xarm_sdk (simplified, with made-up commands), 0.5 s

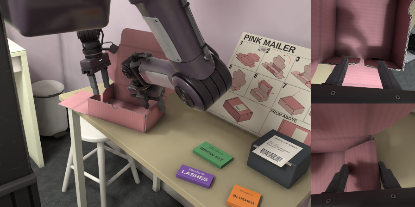R 405 74 50, 50 11 -86, 41 -91 12, 55. L 293 250 80, 10 -19 -98, -90 -43 -1, 57. Base. Camera -184 -638 551, 57 68 -47, 78 -62 5
right.set_servo_cartesian([405.1, 74.2, 49.9, 172.0, -29.7, 28.2])
right.set_gripper_position(427)
left.set_servo_cartesian([292.8, 250.4, 79.9, -179.4, -12.3, -64.8])
left.set_gripper_position(438)
base.move(0.0, 0.0, 0.0)

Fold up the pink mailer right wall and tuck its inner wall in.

right.set_servo_cartesian([410.5, 63.7, 46.5, 157.2, -28.0, 35.4])
right.set_gripper_position(149)
left.set_servo_cartesian([287.9, 251.1, 68.7, -180.0, -11.8, -64.8])
left.set_gripper_position(456)
base.move(0.0, -0.1, 0.0)
